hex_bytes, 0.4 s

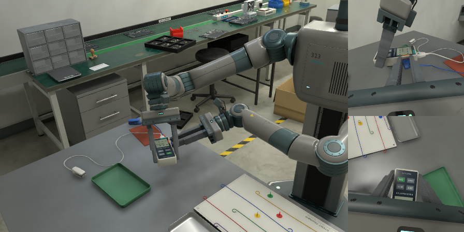R -61 670 877, 10 86 -51, -98 -2 -22, 65. L -32 667 964, -94 27 -20, -21 -1 98, 21. Camera 782, -3 50 87, 100 5 0

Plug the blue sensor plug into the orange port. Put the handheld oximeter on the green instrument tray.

8007EA8077F480683E92E80080681F81480C807FF4
